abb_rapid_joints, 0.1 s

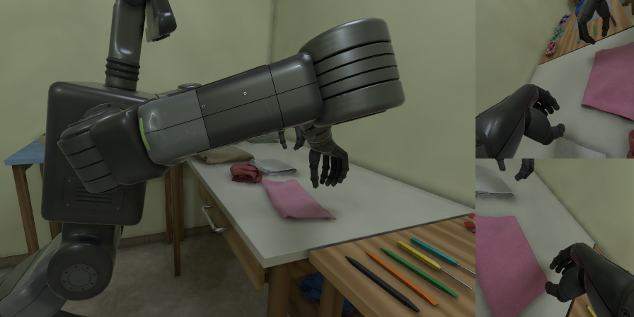R joints 124 30 -110 105 76 -54 59, 545 -38 897, 0 0 -100, 91 42 0, 25, tips 15 27 124, 21 67 126, 4 67 125, -12 67 121, -28 69 109. L joints 116 55 -101 83 117 -55 -28, 602 258 927, 6 -7 -100, -64 77 -9, 28, tips 15 -25 124, 21 -68 125, 4 -69 125, -12 -69 122, -28 -71 109. Torso joints 172. Base. Camera 136 -632 1139, 27 93 -26, 96 -27 4
T_ROB_R: MoveAbsJ [123.6,29.7,-110.0,105.0,76.0,-54.0,58.7], vmax, fine, tool0;
T_ROB_R: g_MoveTo 24.9;
T_ROB_R: Set_thumb [15.1,26.9,124.4];
T_ROB_R: Set_index [21.2,66.8,125.7];
T_ROB_R: Set_middle [4.2,66.9,125.0];
T_ROB_R: Set_ring [-12.2,67.3,121.3];
T_ROB_R: Set_little [-27.7,69.2,109.2];
T_ROB_L: MoveAbsJ [116.0,55.5,-100.7,83.5,117.2,-54.8,-28.3], vmax, fine, tool0;
T_ROB_L: g_MoveTo 28.2;
T_ROB_L: Set_thumb [15.3,-25.4,124.1];
T_ROB_L: Set_index [21.2,-68.4,124.9];
T_ROB_L: Set_middle [3.9,-68.9,125.0];
T_ROB_L: Set_ring [-12.2,-68.9,121.8];
T_ROB_L: Set_little [-27.9,-71.1,109.0];
Set_torso [172.2];
Set_base [0.0,0.0,0.0];

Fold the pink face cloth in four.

T_ROB_R: MoveAbsJ [123.5,29.5,-110.2,105.0,75.2,-54.6,60.5], vmax, fine, tool0;
T_ROB_R: g_MoveTo 25.0;
T_ROB_R: Set_thumb [15.2,26.9,124.4];
T_ROB_R: Set_index [21.2,65.8,125.7];
T_ROB_R: Set_middle [4.0,66.4,124.7];
T_ROB_R: Set_ring [-12.1,67.4,121.3];
T_ROB_R: Set_little [-27.7,69.3,109.3];
T_ROB_L: MoveAbsJ [117.0,55.3,-102.0,85.7,114.4,-53.0,-23.0], vmax, fine, tool0;
T_ROB_L: g_MoveTo 24.4;
T_ROB_L: Set_thumb [15.3,-28.4,124.1];
T_ROB_L: Set_index [21.2,-67.4,124.9];
T_ROB_L: Set_middle [3.8,-67.9,125.0];
T_ROB_L: Set_ring [-12.2,-66.9,121.8];
T_ROB_L: Set_little [-27.9,-69.1,109.0];
